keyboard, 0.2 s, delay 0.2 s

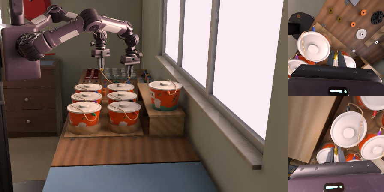R -81 413 1841, -9 99 10, -75 0 -66, 12. L -269 415 2057, 0 100 -1, 76 0 66, 12. Base. Camera 644, 1 28 96, 100 -2 0

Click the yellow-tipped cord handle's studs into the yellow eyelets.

R> d1 f22 w8 q1 x4 L> d7 f22 s2 x4
